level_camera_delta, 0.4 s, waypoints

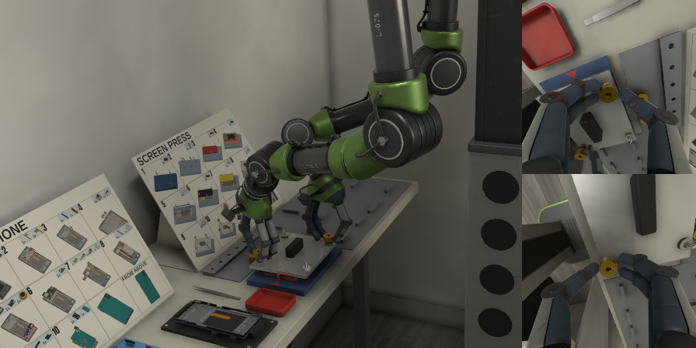R 96 731 1490, 0 100 0, -79 0 62, 27, tips 0 -22 146, 12 22 146, -12 21 146. L -63 732 1435, 0 100 0, -58 0 81, 27, tips 0 23 145, 12 -22 146, -12 -21 147. Base. Camera 1599, -3 36 93, 100 8 0

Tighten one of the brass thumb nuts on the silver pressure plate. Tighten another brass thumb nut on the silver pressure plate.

R501501501500539500493t500501499i500493500m500495501 L500501499500539500489t500498500i500509500m500508500 B500500500
